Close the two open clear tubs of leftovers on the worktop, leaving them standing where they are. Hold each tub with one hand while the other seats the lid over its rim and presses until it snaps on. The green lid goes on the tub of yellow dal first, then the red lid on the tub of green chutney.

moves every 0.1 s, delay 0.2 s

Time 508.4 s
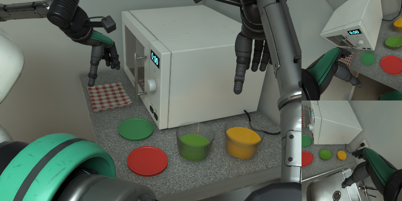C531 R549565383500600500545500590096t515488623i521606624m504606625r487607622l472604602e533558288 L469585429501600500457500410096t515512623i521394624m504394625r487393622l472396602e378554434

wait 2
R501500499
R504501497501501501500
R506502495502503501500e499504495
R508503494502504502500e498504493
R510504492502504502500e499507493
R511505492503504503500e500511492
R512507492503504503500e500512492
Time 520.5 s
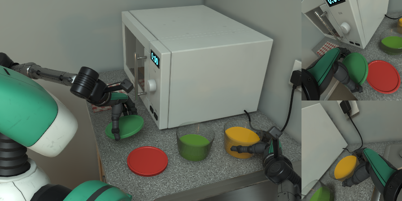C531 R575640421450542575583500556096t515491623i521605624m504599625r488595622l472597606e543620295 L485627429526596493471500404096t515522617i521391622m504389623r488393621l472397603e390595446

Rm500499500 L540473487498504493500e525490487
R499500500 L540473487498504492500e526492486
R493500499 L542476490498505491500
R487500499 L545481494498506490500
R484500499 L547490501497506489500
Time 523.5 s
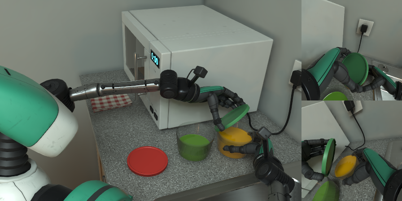C531 R569640421450542575583500556090t515495624i521602625m504600625r488594622l472596607e541619292 L562620431565566464442513420096t515522617i521391622m504389623r488393621l472397603e432607428

L504510496e503501497
L503510497t499500500m501502500r500501501
L502510497t499499501i500501501m501503501l500501501
L501506498t500497502m500502501r500501500
Lr500502501
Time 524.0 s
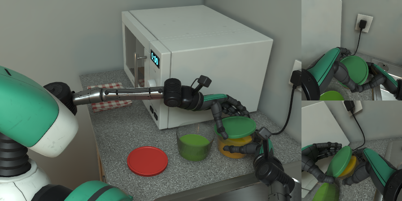C531 R569640421450542575583500556090t515495624i521602625m504600625r488594622l472596607e541619292 L565626428565566464442513420096t515522617i521394623m504390623r488392621l472397603e434609426

Li500502501m499502501
Lt500497501r500502501l500501500
Lt499497501r500503501
L501500500t499496501i500503501m500503501l500501501
L501500501t499497501i500502500
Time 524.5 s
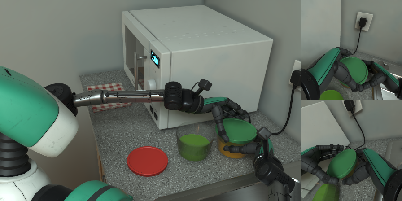C531 R569640421450542575583500556090t515496624i521602625m504600625r488594622l472596607e541619292 L565627428565566464442513420096t516521618i521396625m504392624r487391621l472399604e434609426

L501501501t499498501i500501500
L501503501i500499500m500501501r500502500
Lt497499500i500494498m500497498r500498498l500496498
Lt501502499i500488494m500493496r500491495l500489493
Lt501504498i500486492m499489493r500493495l500486490
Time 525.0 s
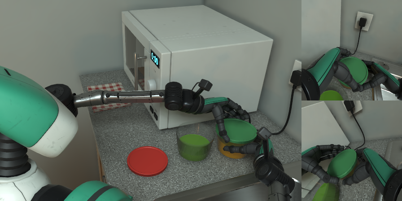C531 R569640421450542575583500556090t515496624i521602625m504600625r488594622l472596607e541619292 L565627428566566464442513420096t516521618i521397625m504394625r487392621l472400605e435610425

Lt500504498i500487493m499490494r500491494
Lt497503498i500490494m500493496l500495496
Lt498501499i500492495l499496497
Li500494495l499496497
Li501495496
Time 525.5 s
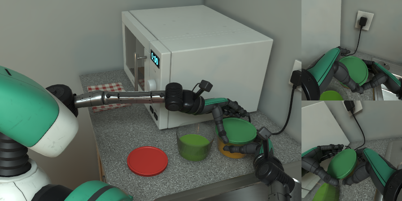C531 R569640421450542575583500556090t515496624i521602625m504599625r488594622l472596607e541619292 L566628428565566464442513420096t516526616i521385620m504381618r487381614l473387596e435610425

Li501495496
Li501495496
Li500495496
Li500496496
Li500496496
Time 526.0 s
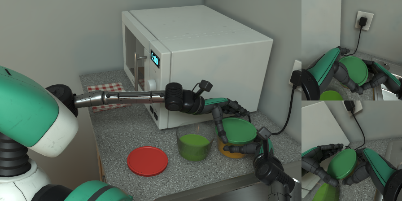C531 R569640421450542575583500556090t515496624i521602625m504599625r487594622l472596607e541619293 L566628428565566464442513420096t515526615i521382618m504380617r487380613l472383593e435610425

hold
hold
hold
Li500497497
Li500497497
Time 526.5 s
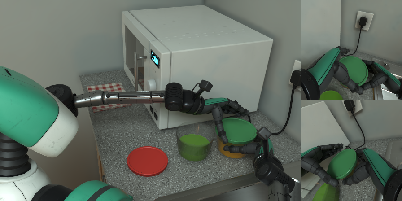C531 R569640421450542575583500556090t515496624i521602625m504599625r488594622l472596607e541619293 L566628428565566464442513420096t515526615i521381618m504380617r487380613l471383593e435610425

Li500497497
Li500496497
Li500496497
Li501496497
Li501496497
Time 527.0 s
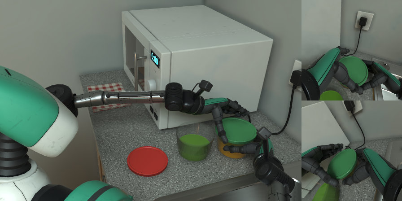C531 R569640421450542575583500556090t515496624i521602625m504599625r488594622l472596607e541619292 L566628428565566464442513420096t515526615i521381618m504380617r487380613l471383593e435610425

Li501496497
Li500496497
Li500496497
hold
hold
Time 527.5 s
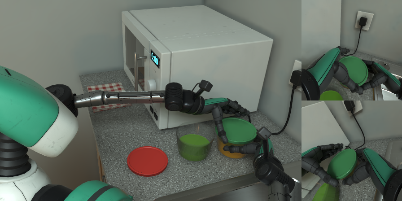C531 R569640421450542575583500556090t515496624i521602625m504599625r488594622l472596607e541619292 L566628428565566464442513420096t515526615i521381618m504380617r487380613l471383593e435610425

hold
Li500497497
Li500497497
Li500497497
Li500496497
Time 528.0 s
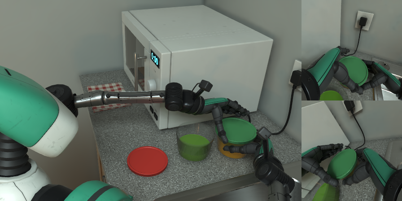C531 R569640421450542575583500556090t515496624i521602625m504599625r488594622l472596607e541619292 L566628428565566464442513420096t515526615i521381618m504380617r487380613l471383593e435610425

Li500496497
Li500496497
Li500496497
Li501496497
Li501496497
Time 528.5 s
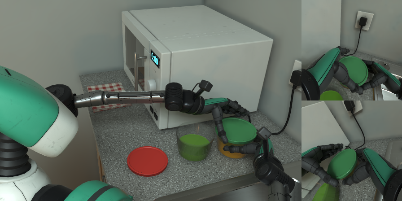C531 R569640421450542575583500556090t515496624i521602625m504599625r488594622l472596607e541619292 L566628428565566464442513420096t515526615i521381618m504380617r487380613l471383593e435610425

Li501496497
Li500496497
Li500496497
hold
hold
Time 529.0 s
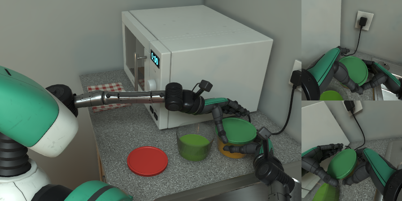C531 R569640421450542575583500556090t515496624i521602625m504599625r488594622l472596607e541619292 L566628428565566464442513420096t515526615i521381618m504380617r487380613l471383593e435610425

Li500497497
Li500497497
Li500497497
Li500496497
Li500496497
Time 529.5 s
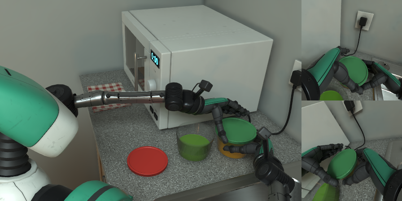C531 R569640421450542575583500556090t515496624i521602625m504599625r488594622l472596607e541619292 L566628428565566464442513420096t515526615i521381618m504380617r487380613l471383593e435610425

Li500496497
L500499500i500496497
L500494500i501496497
L500488499t500497501i500507503m500503502r500503502l500502502
L499485499t500491505i500521507m500509505r500509506l500508506
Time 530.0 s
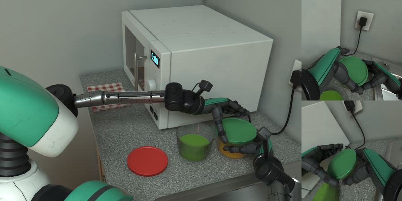C531 R569640421450542575583500556090t515496624i521602625m504599625r488594622l472596607e541619292 L566628428565566464442513420096t515526615i521381618m504380617r487380613l471383593e435610425

L500486499501500499500t500488507i500522506m500512507r500512508l500511509
L501490499505501496500m500512506r500513506l500511508
L502496497509501494500t500494503i500507500m500511503r500513503l501510506
L502500496506500496500t500493502i500506500m500511501r500513501l501510505
L502500495502500498500t500489502i500506500m500511500r500512500e501496498
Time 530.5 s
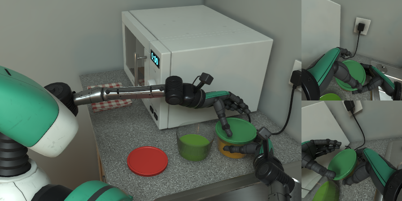C531 R569640421450542575583500556090t515496624i521602625m504599625r488594622l472596607e541619292 L566622428567566465442517421096t515516621i521404625m504392624r487392621l471393601e435608425

L502500497i500505500m500513500r500511500l500502501
Lt500493501m500506500r500504500
Lt500494500m500505500r500505500l500503502
Lt500494500m500503500r500503500l500500501
Lt500495500l500501500
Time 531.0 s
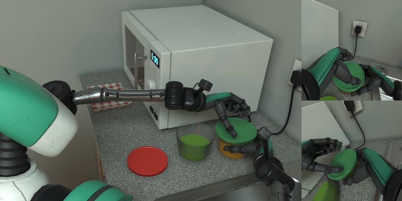C531 R569640421450542575583500556090t515496624i521602625m504599625r488594622l472596607e541619293 L567622426570565469442524422078t515503624i521412625m504409625r487409622l472402605e435607425

Lt500495500l500504502
L500500500t500495500i500503500m500501500l500506502
L500503500t500499500i500501500
L499505500t500499500
L499505500i500499500
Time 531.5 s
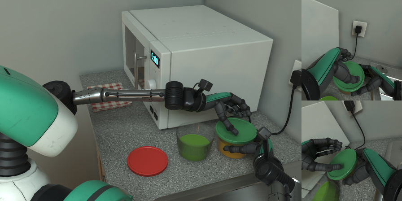C531 R569640421450542575583500556090t515496624i521602625m504599625r488594622l472596607e541619292 L567622427570565469443524422067t515495624i521413625m504412625r487412622l472408608e435607425

L500505500
L500506499
L500506499
L500507499
L501508499t496501500l500501501
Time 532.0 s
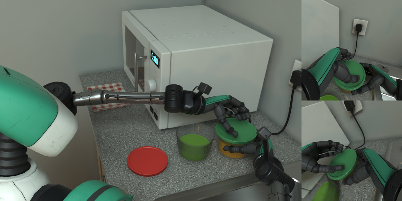C531 R569640421450542575583500556090t515496625i521602625m504600625r488594622l472596607e541619293 L567624427570565469443524422065t517493624i521413625m504413625r487412622l473411609e434608425

L501510499t495502500
L502512499t493502500
L502514500t492503500l499500500
L503516500t490504499
L503517499t488505499r498502500
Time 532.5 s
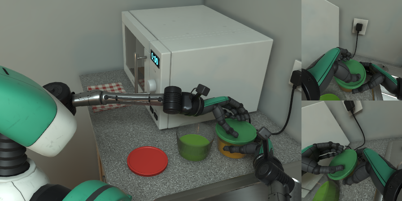C531 R569640421450542575583500556090t515496625i521603624m504600625r488594622l472596607e541619293 L566625427570564468442524422063t521491624i521413625m504413625r489411622l474410609e434609426

L504519499l497501501
L504520499t486507500r497504500e503513500
R502502501500500500500 L503501501500500501500t485508500l496502501e500501499
Rt501503501i501493502m500497500 L504501500t483510499r496505500l495503501e503494496
Rt500504501i501493502 Lt482509498r497505500e502497497
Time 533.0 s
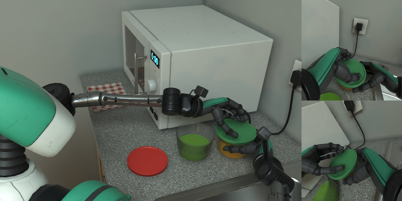C531 R568640421450542575583500556090t515497625i521604624m504601625r488594622l472596607e541619293 L566626426570563468442525422061t523489624i521413625m504413625r490409621l475409608e433610427

R500500500t499506501i500495501 Lt484507498r500500501l498501500
L501506500t484507498l498502501
Lt484508498r501499500l498501500
L502505500501499501500
L502501500l498498499
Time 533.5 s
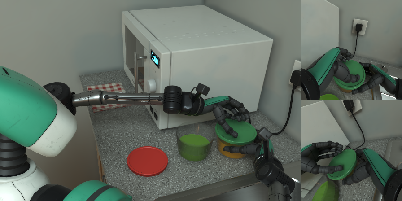C531 R569640421450542575583500556089t516495625i522601625m504599625r488594622l472596607e541619293 L566625426570564468442524422065t517493625i521413625m504413625r487413622l472413610e434609426

L501496500501500501500t485508497r500499500l498498499
L501492500l501497499
R501499500 L500491500t490505498l503500500
R507499501 L500494500t494503498
R512500501 L500497500501500500500t508496501l501500500
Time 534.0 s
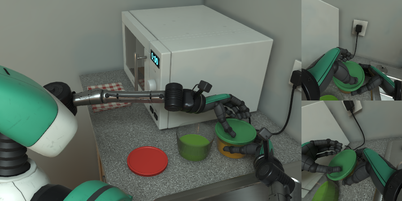C531 R569640421450542575583500556089t516495624i522601625m504598625r488594622l472596607e541619293 L567622426570564468443523422071t505498623i521413625m504413625r487412622l470411609e435608425

R515500501 Lt513494502l500499500
R514500501 L500500500t513494502
R508499501t500507501r500499500l500499501
hold
hold
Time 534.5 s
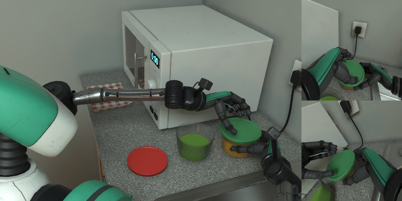C531 R575640421449542575583500556088t515495624i521599625m504598625r487594622l472596607e542620295 L567621426569565469442524422068t512495624i521413625m504413625r487412622l472410609e435607424

Ri500497501m500499500
Rt501504501 L500499500
Rt500501500i500498500m501500500 L500495500
Rt500499500i500499500m500501500r500501500 L499490500t500502500i500497500m500498500r500498500l500498499
Rt500498500i500501500m500502500r500502500l500502499 L499487500t500507500i500492500m500492500r500492500l500493497
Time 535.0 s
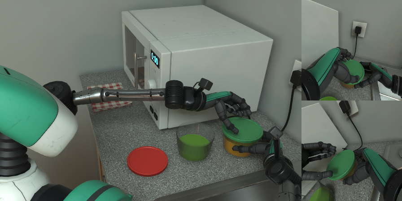C531 R575640422450542575583500556086t514497625i521600625m504597625r488594622l472593608e543620295 L567621426569565469442524422066t515494624i521413625m504413625r487412622l473410609e435607424

R500500498t500498500i500502500m499503500r500503500l500503499 L499486499t500513500i500487500m500487500r500489500l500490496
R504498493t500497500i500502500m500504500r500503500l500504498 L495481497501500502500t501515499i500485499m500484500r501487500
R509496486t500495499i500504499m500507500r500507500l499507497 L488477495502500504500t501516496i500484496m500483497r501485497l499486492
R512495479t501494499r500510500l499510495 L474483488504501508500t500515494i500484493m500485495r500483494l500486491e483477510
R512494475m500504500 L462493482507501512500t500515492i500489493m500488493r500484492l499484488
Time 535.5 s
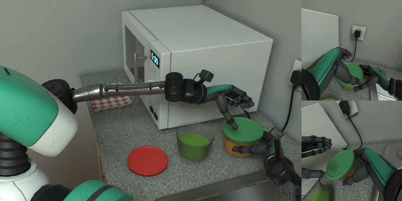C531 R576640420450542575583500556092t514494625i521603625m504600625r487596622l472595607e542620295 L566614426569566469442524422092t515507624i521399625m504400625r487401622l473402606e435604423

R507490472l500505497 L455501480508501514500t499510494i500491494m500491494
R499488470 L454505480508501515500t498505497r500495497
R487487473 L453509482508501516500t500502499r500498499l499497497
R477487478500500500500 L453511484508501516500l499497497e477481506
R471488483 L453513487508501515500e477482505
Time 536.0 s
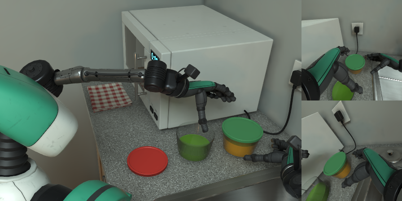C531 R580636407450542575583500555096t515488623i521606624m504606625r487606622l472604602e537618286 L546611418553582478437520425096t514525616i521382616m504381617r488380614l473387596e423592430

R467491487500501500500 L453514490507501515500e479486505
R466496489 L453516491507501516500e481488504
R466502491 L453516491508502516500t500503498i500497498m500497498r500497498e482488502
R469509495500501500500 L455519492508502516500t500505497i500495497m500495497r500495496l499496497
R471513501499502500500 L459523495508501516500t500504497i500496497r500496497
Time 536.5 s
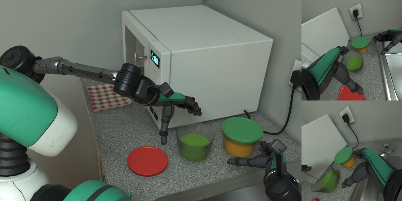C531 R565630398451542576584500554096t515488623i521606624m504606625r487606622l472605602e525614274 L520618411529595489432513428096t515526615i521381616m504380617r488380613l473387595e411584433

R475512508500503501500 L472530502508501516500l499496496
R479510513500502501500 L485536506507501514500l499496496
R484507515500502500500 L494538506504500509500e510506499
R487505514500502500500 L498535504502500505500e508506500
R489502512500502500500 L499528502
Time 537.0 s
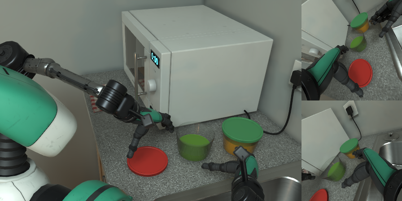C531 R550636399454542578586500551096t515488623i521606624m504606625r487606622l472605602e519607272 L501633410502600503428504431096t515530612i521376612m504376614r488375610l471382591e408582433

R492501510 L500521500
R495501506 L500511500
L500504499
hold
hold
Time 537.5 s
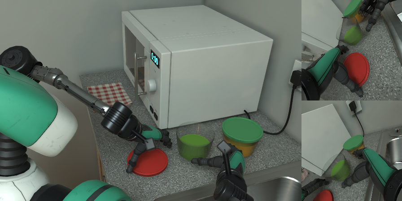C531 R545637405456542579587500548096t515488623i521606624m504606625r487606622l472605602e521596277 L501646412497600505428502431096t515530612i521376612m504375614r488375610l471380589e410585434

hold
hold
hold
hold
hold
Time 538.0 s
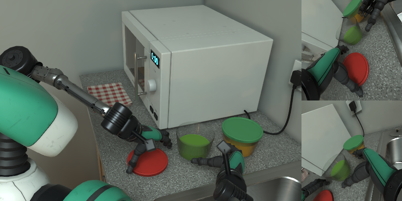C531 R545637405456542579587500548096t515488623i521606624m504606625r487606622l472605602e521596277 L501646412497600505428502431096t515530612i521376612m504375614r488375610l471380589e410585434

hold
hold
hold
hold
hold
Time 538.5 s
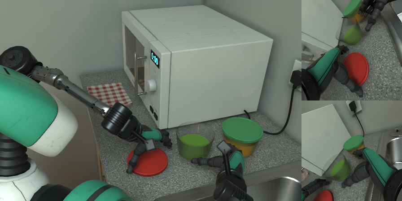C531 R545637405456542579587500548096t515488623i521606624m504606625r487606622l472605602e521596277 L501646412497600505428502431096t515530612i521376612m504375614r488375610l471380589e410585434

hold
hold
hold
hold
hold
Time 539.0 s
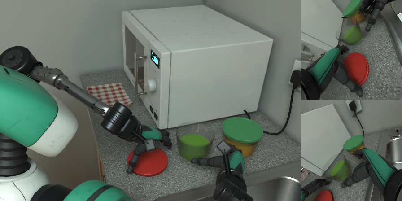C531 R545637405456542579587500548096t515488623i521606624m504606625r487606622l472605602e521596277 L501646412497600505428502431096t515530612i521376612m504375614r488375610l471380589e410585434

hold
hold
hold
hold
hold
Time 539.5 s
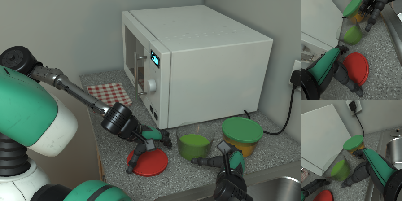C531 R545637405456542579587500548096t515488623i521606624m504606625r487606622l472605602e521596277 L501646412497600505428502431096t515530612i521376612m504375614r488375610l471380589e410585434

hold
hold
hold
hold
hold
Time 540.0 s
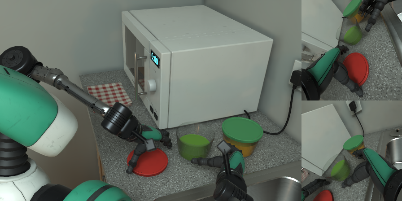C531 R545637405456542579587500548096t515488623i521606624m504606625r487606622l472605602e521596277 L501646412497600505428502431096t515530612i521376612m504375614r488375610l471380589e410585434

hold
hold
hold
hold
hold
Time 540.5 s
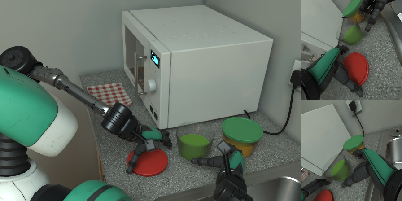C531 R545637405456542579587500548096t515488623i521606624m504606625r487606622l472605602e521596277 L501646412497600505428502431096t515530612i521376612m504375614r488375610l471380589e410585434

hold
hold
hold
hold
hold
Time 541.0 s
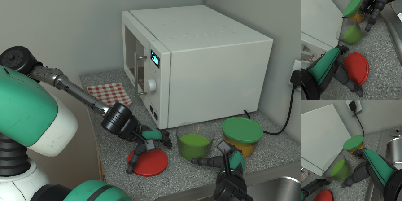C531 R545637405456542579587500548096t515488623i521606624m504606625r487606622l472605602e521596277 L501646412497600505428502431096t515530612i521376612m504375614r488375610l471380589e410585434

hold
hold
hold
hold
hold
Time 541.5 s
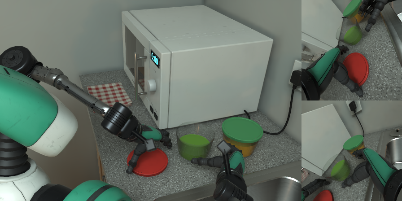C531 R545637405456542579587500548096t515488623i521606624m504606625r487606622l472605602e521596277 L501646412497600505428502431096t515530612i521376612m504375614r488375610l471380589e410585434

hold
hold
hold
hold
hold
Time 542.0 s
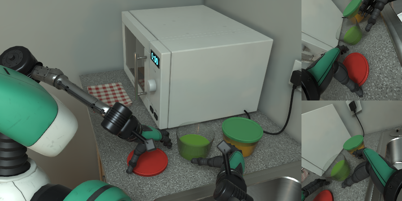C531 R545637405456542579587500548096t515488623i521606624m504606625r487606622l472605602e521596277 L501646412497600505428502431096t515530612i521376612m504375614r488375610l471380589e410585434

hold
hold
hold
hold
hold
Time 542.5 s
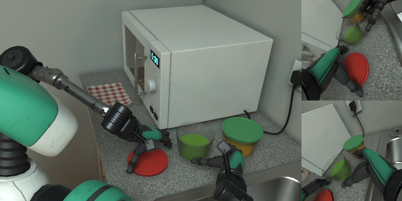C531 R545637405456542579587500548096t515488623i521606624m504606625r487606622l472605602e521596277 L501646412497600505428502431096t515530612i521376612m504375614r488375610l471380589e410585434

hold
hold
hold
hold
hold
